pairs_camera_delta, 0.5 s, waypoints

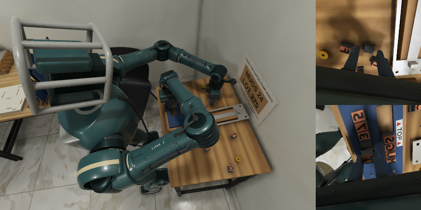R 76 1 872, 14 53 84, 98 -17 -6, 23. L 307 -35 942, 14 53 84, -17 85 -51, 37. Base. Camera 856, -14 -53 -84

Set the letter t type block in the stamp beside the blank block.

R: position x=+4 y=+14 z=+24 rotation rx=+0.0 ry=+0.1 rz=+0.0 grip=-9 | L: position x=+0 y=+0 z=+0
